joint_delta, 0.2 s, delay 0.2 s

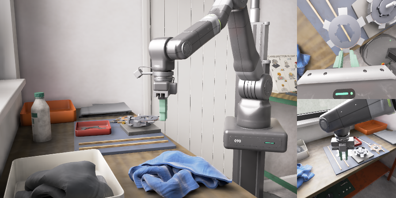R joints 29 40 74 0 66 -123, 506 -326 94, 0 0 -100, -100 -6 0, 18. Torso joints 310. Camera 1455 -118 312, -95 -26 -16, -26 97 -1

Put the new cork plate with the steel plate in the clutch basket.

R535478528499494466482
